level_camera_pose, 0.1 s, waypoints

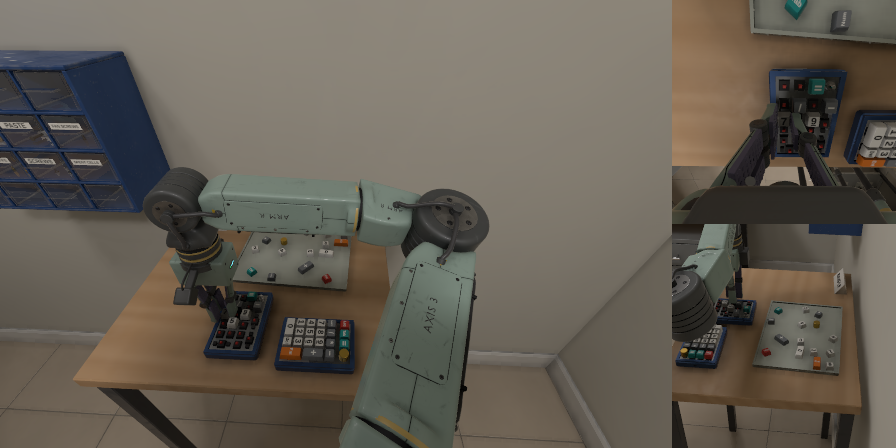R -212 464 329, 0 100 0, 100 0 -4, 15. Base. Camera 510, 0 62 78, 100 0 0
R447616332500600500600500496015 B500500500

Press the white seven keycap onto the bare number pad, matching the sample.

R447615332500600500600500495011
